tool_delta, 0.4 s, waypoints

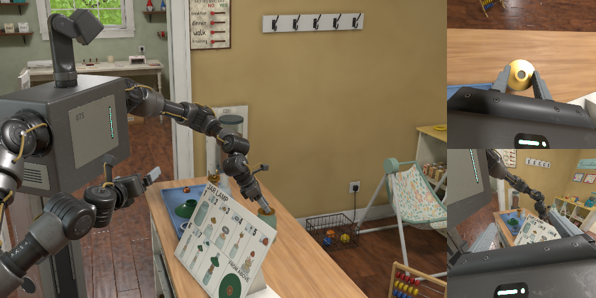R -233 471 1092, 24 7 97, 93 -31 -20, 110. L 159 787 1527, 57 82 3, 4 0 -100, 45. Camera 1712, 0 34 94, 100 1 0

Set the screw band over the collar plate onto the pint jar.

R500500500499500500500 L506497463500500500540
